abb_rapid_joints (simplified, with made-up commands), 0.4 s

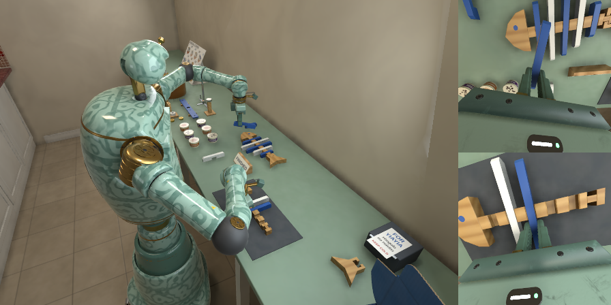R joints 72 47 -95 127 -158 91 43, 385 -156 26, 25 7 -97, 26 -97 0, 13. L joints 102 64 -102 102 -120 100 3, 465 361 140, 0 1 -100, -7 -100 -1, 13. Torso joints 356. Base. Camera 212 -874 829, 13 81 -57, 98 -17 -3
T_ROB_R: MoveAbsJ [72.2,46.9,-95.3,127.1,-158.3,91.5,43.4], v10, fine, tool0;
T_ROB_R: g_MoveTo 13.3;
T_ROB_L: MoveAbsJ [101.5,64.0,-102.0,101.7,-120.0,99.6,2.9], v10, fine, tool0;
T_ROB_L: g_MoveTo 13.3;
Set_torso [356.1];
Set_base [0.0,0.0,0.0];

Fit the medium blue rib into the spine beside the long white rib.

T_ROB_R: MoveAbsJ [72.1,46.8,-95.3,127.2,-158.6,91.8,43.9], v10, fine, tool0;
T_ROB_R: g_MoveTo 24.3;
T_ROB_L: g_MoveTo 0.0;
Set_base [0.0,0.1,0.0];
